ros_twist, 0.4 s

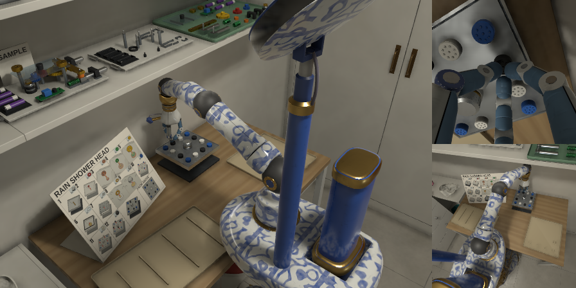R 680 -118 121, 1 0 -100, 55 -83 0, 5, tips 0 -11 146, 8 5 147, -9 5 147. Base. Camera -408 829 1118, 53 -61 -59, -76 -65 -2

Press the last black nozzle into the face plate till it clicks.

twist: {linear: {x: 0.000, y: 0.000, z: -0.006}, angular: {x: 0.00, y: 0.00, z: 0.00}}
gripper: {position: 0.000}
thumb: {thumb_x: 0.000, thumb_y: 0.014, thumb_z: 0.001}
index: {index_x: -0.007, index_y: -0.004, index_z: -0.002}
middle: {middle_x: 0.011, middle_y: -0.007, middle_z: 0.000}
cmd_vel: {linear: {x: 0.000, y: 0.000}, angular: {z: 0.000}}
